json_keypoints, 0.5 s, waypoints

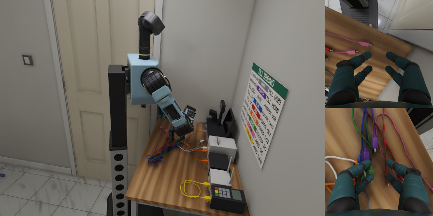R 269 -26 39, -42 -11 -90, -58 80 17, 30, tips 19 -23 131, 19 23 131, -19 23 131, -19 -21 129. L 244 234 98, 0 0 -100, 0 100 0, 31, tips 18 23 131, 19 -24 131, -19 -23 131, -19 23 131. Base. Camera -114 -1136 798, 22 88 -41, 97 -22 6
{"right": {"points": [319.9, -13.0, 146.7, 283.6, -46.1, 34.4, 254.7, -6.1, 43.2], "thumb": [18.8, -23.2, 131.0], "index": [18.6, 23.1, 131.0], "middle": [-18.6, 23.0, 131.1], "ring": [-18.6, -20.6, 129.5]}, "left": {"points": [243.4, 233.9, 217.9, 243.8, 259.2, 97.9, 243.8, 208.6, 97.9], "thumb": [18.3, 23.1, 131.4], "index": [18.6, -23.7, 131.0], "middle": [-18.6, -23.2, 131.1], "ring": [-18.6, 23.5, 131.0]}, "base": [0.0, 0.0, 0.000]}

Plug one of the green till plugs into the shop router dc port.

{"right": {"points": [319.5, -11.5, 153.1, 280.1, -41.3, 42.5, 261.1, -15.7, 47.1], "thumb": [18.8, -13.7, 131.0], "index": [18.6, 13.8, 131.0], "middle": [-18.6, 13.7, 131.0], "ring": [-18.6, -15.3, 130.6]}, "left": {"points": [243.5, 234.4, 217.9, 243.8, 259.6, 97.9, 243.9, 209.2, 98.0], "thumb": [18.1, 22.9, 130.7], "index": [18.6, -24.0, 131.3], "middle": [-18.6, -23.1, 131.7], "ring": [-18.6, 23.6, 130.9]}, "base": [-0.1, 0.0, 0.000]}
